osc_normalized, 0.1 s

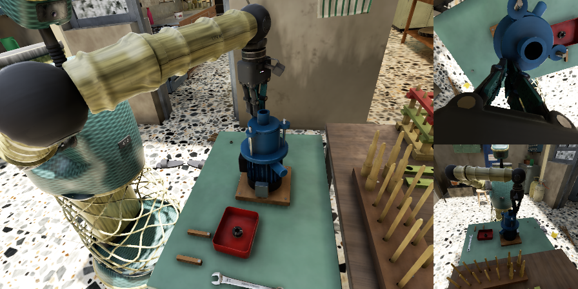R 678 124 265, -1 0 -100, -46 -89 0, 8. Camera 891 -493 597, -42 71 -57, 89 43 -13

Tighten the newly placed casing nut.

[0.000, 0.000, 0.000, -0.001, -0.001, -0.314, 1.00]
